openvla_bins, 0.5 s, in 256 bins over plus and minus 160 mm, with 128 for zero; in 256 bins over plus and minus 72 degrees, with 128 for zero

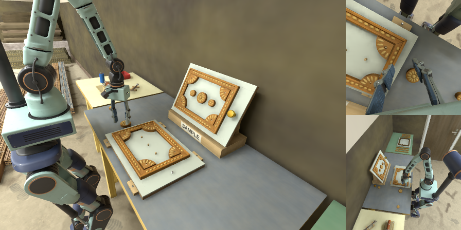R -266 23 940, -3 87 49, -97 -14 18, 54. Base. Camera 558, 4 -87 -49

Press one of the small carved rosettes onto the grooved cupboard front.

84 82 208 128 136 132 99 128 128 128
